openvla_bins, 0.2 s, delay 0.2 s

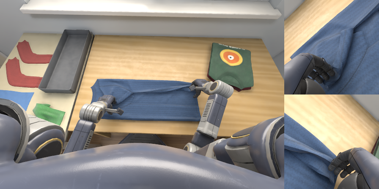R 324 -17 737, 0 49 87, 6 -87 49, 50, tips 15 14 124, 21 79 125, 4 79 126, -13 79 122, -28 81 109. L -176 77 692, 0 49 87, -5 87 -49, 50, tips 15 -14 124, 21 -79 125, 4 -80 125, -13 -80 122, -28 -82 110. Base. Head 3 66. Camera 691, 0 -41 -91

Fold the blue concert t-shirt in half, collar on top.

127 133 125 122 127 129 132 128 128 128 128 128 128 128 128 128 128 128 128 128 128 128 131 133 125 122 128 128 134 128 128 128 128 128 128 128 128 128 128 128 128 128 128 128 128 128 128 128 128
